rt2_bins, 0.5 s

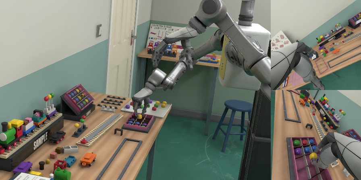R 514 -139 59, -1 0 -100, 77 63 -1, 8, tips 16 34 134, 17 70 135, 7 48 70, -11 45 62. L 350 542 505, 0 0 -100, -100 0 0, 104, tips 9 10 133, 25 -112 135, 6 -113 135, -11 -113 131. Base. Camera 324 1904 802, 11 -95 -28, -99 -13 8

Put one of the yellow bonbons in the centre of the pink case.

0 128 130 117 128 128 128 255 128 128 128 128 128 128 128 128 128 128 129 127 128 128 128 128 128 128 0 128 128 128 128 128 128 128 128 128 128 128 128 128 128 128
